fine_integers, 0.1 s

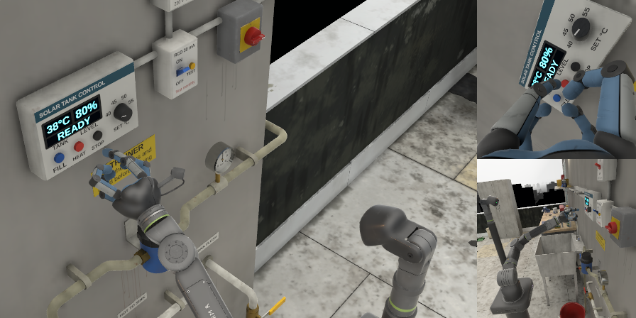R 579 243 1384, 91 -12 40, 42 33 -85, 7, tips 0 0 146, 23 0 108, 0 23 108, -23 0 108. Camera -308 902 2304, 49 -59 -65, -75 -66 3
57945,24273,138403,-6202,10726,-11514,732,0,0,14648,2281,9,10817,1,2332,10831,-2323,8,10843

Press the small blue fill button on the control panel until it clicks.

60149,29675,137814,-6774,10391,-12256,726,0,-3,14646,2319,3,10810,1,2336,10821,-2301,6,10901
